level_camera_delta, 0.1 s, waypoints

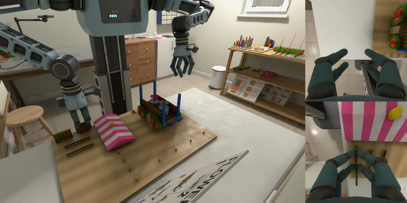R -272 371 469, 0 100 0, 58 0 -81, 1, tips 19 -9 131, 19 9 131, -19 9 131, -19 -9 131. L 150 268 737, 10 99 -14, -81 0 -58, 38, tips 19 27 131, 19 -27 131, -19 -27 131, -19 27 131. Base. Camera 429, 0 51 86, 100 0 0

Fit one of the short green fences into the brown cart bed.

R514459500500500500499t500508497i500488494m500489495r500511495 L500500500500500499500t500499500i500500500m500501500r500500500 B500500500
